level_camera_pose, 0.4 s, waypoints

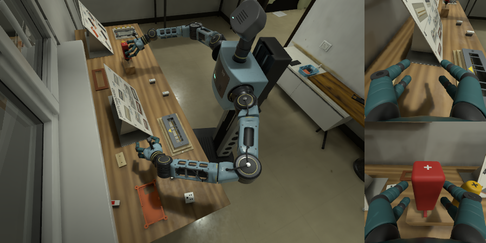R -334 766 1132, -83 43 -35, -40 -2 92, 64, tips 19 -40 131, 19 40 131, -19 40 131, -19 -41 131. L -112 784 407, -45 53 71, 84 0 54, 57, tips 19 37 131, 19 -37 131, -19 -38 131, -19 37 131. Base. Camera 933, 7 81 58, 100 -9 0
R417691533417543465460498592064t500500500i500500500m500500500r500500500 L472696352455553571584500554057t500500500i500500500m500500500r500500500 B500500500

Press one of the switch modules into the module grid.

R425687536417543465460498592031t500511499i500483498m500483498r500517498
